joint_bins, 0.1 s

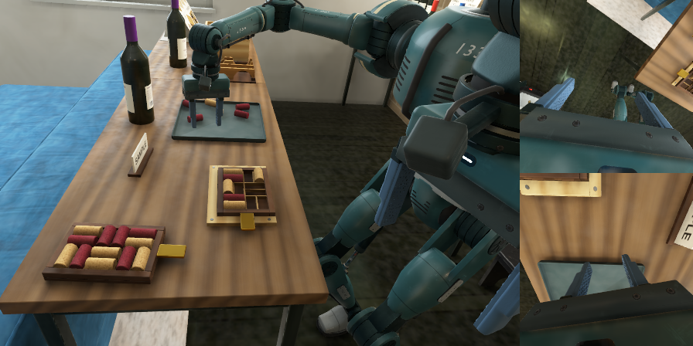R joints 94 56 -99 91 -88 84 -53, 496 -318 898, 0 1 -100, 100 -4 0, 55. L joints -32 132 34 87 125 -87 20, 467 361 1088, 0 0 -100, 0 -100 0, 110. Torso joints 351. Base. Camera 698 490 1302, -35 -75 -56, -93 37 8

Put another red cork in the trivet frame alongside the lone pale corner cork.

130 134 125 123 128 127 112 128 128 128 128 128 128 128 128 255 127 128 128 128
